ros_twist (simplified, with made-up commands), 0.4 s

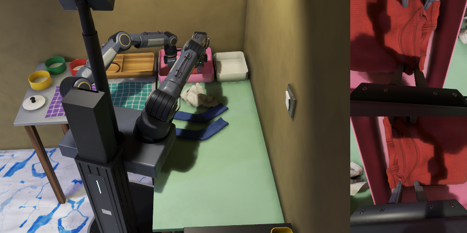R 681 -173 26, -1 5 -100, 94 33 1, 28. L 636 -41 27, -1 -6 -100, -94 -33 3, 27. Base. Camera -1040 -708 1368, 68 28 -68, 33 -94 -6

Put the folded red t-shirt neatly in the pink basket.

right_twist: {linear: {x: 0.008, y: 0.003, z: 0.001}, angular: {x: 0.00, y: 0.01, z: 0.01}}
right_gripper: {position: 0.020}
left_twist: {linear: {x: 0.011, y: 0.002, z: 0.000}, angular: {x: 0.00, y: 0.00, z: 0.00}}
left_gripper: {position: 0.020}
cmd_vel: {linear: {x: 0.000, y: 0.000}, angular: {z: 0.000}}
